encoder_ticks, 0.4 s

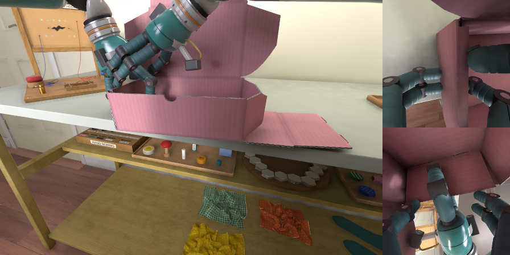R joints 103 19 -63 73 -91 50 76, 520 253 873, 2 75 -66, -99 11 10, 84, tips 0 -51 145, 12 51 146, -12 49 147. L joints 70 75 -42 102 -89 75 -53, 531 257 801, 11 -31 -95, -6 -95 30, 14, tips 0 18 131, 12 -14 131, -12 -12 130. Torso joints 381. Base. Head 17 25. Camera 182 26 936, 86 26 -43, 29 -96 0
3216,2266,1334,2875,1018,2613,2913,84,0,-51,145,12,51,146,-12,49,147,2850,2905,1569,3209,1036,2898,1450,14,0,18,131,12,-14,131,-12,-12,130,381,0,0,2048,2241,2338

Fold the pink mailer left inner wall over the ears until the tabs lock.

3208,2255,1328,2859,1018,2614,2899,83,0,-51,146,12,49,147,-12,50,147,2851,2904,1569,3206,1036,2899,1448,15,0,18,131,12,-14,131,-12,-13,130,380,0,0,2048,2239,2338
